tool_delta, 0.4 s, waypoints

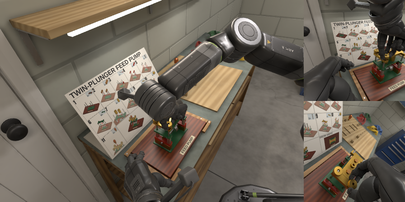R 19 444 391, 0 100 0, 44 0 90, 16, tips 14 31 124, 24 62 125, 6 63 125, -10 43 56, -22 41 51. L -27 458 240, 29 79 54, 73 18 -66, 96, tips 15 12 123, 21 -106 124, 4 -106 125, -13 -107 122, -28 -104 102. Base. Camera 610, -5 65 75, 100 8 0

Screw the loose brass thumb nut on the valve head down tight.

R499501500500499502500t500499500i500501500m500500500r500500500l501499501 L500500500500500500500 B500500500
